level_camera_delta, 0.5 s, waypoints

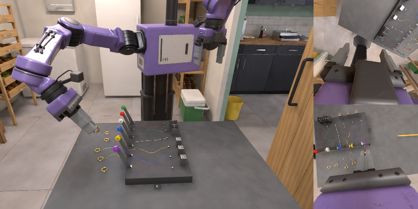R -184 324 487, 62 79 -2, 6 -7 -100, 3. L 210 195 783, 0 100 0, -93 0 -36, 94. Base. Camera 1376, 1 45 89, 100 -2 0

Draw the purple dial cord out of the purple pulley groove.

R501497496501500499497 L500500500499500500500 B500500500
